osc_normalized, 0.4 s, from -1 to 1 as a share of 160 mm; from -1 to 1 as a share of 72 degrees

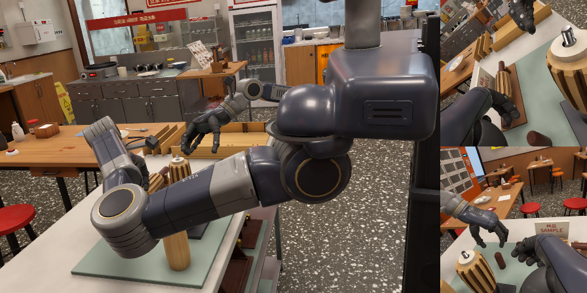R 471 -94 215, -8 74 -67, 99 11 0, 76, tips 15 1 124, 21 92 126, 4 92 125, -13 93 122, -27 93 108. L 589 50 138, 0 0 -100, -39 92 0, 46, tips 15 -13 125, 24 -74 125, 6 -75 125, -10 -41 65, -21 -39 59. Base. Camera -44 722 581, 45 -82 -36, -89 -44 -12

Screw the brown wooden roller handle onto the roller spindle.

[0.000, 0.000, 0.000, 0.000, 0.000, 0.000, -0.58, 0.000, 0.000, 0.000, 0.000, 0.000, 0.000, 0.000, 0.000, 0.000, 0.000, 0.000, 0.000, 0.000, 0.000, 0.000, -0.001, 0.003, -0.218, 0.000, 0.000, 0.000, 0.08, 0.000, -0.026, 0.000, 0.005, -0.003, 0.000, -0.005, 0.002, 0.000, 0.000, 0.008, 0.000, -0.003, -0.004, 0.000, 0.000, 0.000, 0.000]
